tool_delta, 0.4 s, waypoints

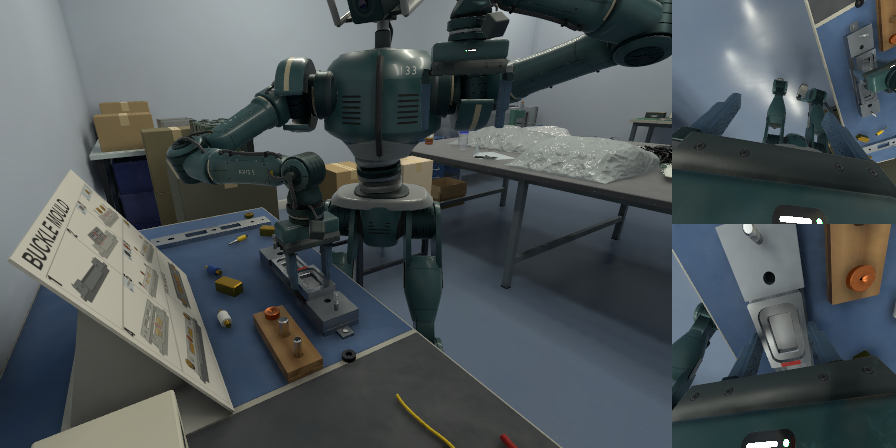R -59 341 596, 0 100 1, -87 1 -49, 58. L 213 58 621, 1 100 0, -99 1 17, 110. Base. Camera 1188, -1 36 93, 100 3 0

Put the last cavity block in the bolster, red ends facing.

R500500504500500500490 L500500500 B500500500
